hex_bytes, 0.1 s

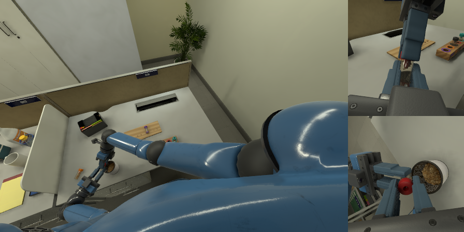R -429 770 171, -38 80 -46, 13 54 83, 26. L -443 793 151, 40 12 91, 89 18 -41, 21. Base. Camera 922, 0 83 56, 100 0 0

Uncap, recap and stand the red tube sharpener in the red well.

800800800800800800CFD8008008008008008008C6800800800
